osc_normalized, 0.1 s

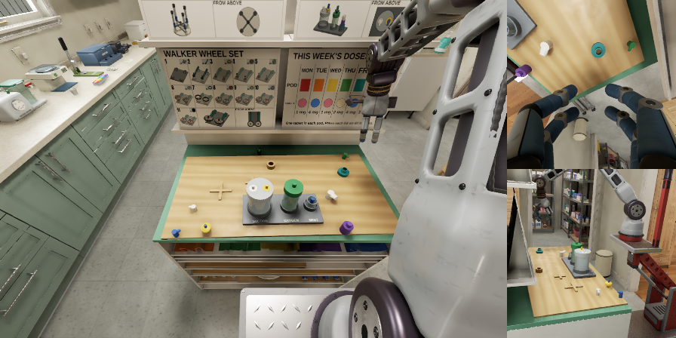R 754 -227 250, -14 -21 -97, 87 -50 -1, 38, tips 18 -27 146, 18 27 147, -18 28 147, -18 -27 146. Base. Head 0 47. Camera 206 190 657, 68 0 -73, 0 -100 0

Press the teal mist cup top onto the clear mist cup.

[0.032, -0.020, -0.153, 0.009, -0.006, 0.000, 0.39, 0.000, 0.000, 0.000, 0.000, 0.000, 0.000, 0.000, 0.000, 0.000, 0.000, 0.000, 0.000, 0.000, 0.000, 0.000, 0.000, 0.000]
